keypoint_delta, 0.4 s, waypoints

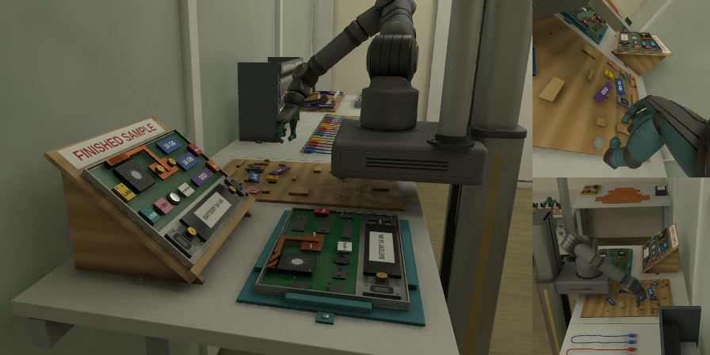R 55 294 1286, -3 100 0, -64 -2 -77, 16, tips 14 20 90, 14 59 91, 5 37 62. Base. Camera 1124, 0 30 95, 100 1 0

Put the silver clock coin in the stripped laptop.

R502499500500500499500500499t500500500i501500500m500500500 B506500500
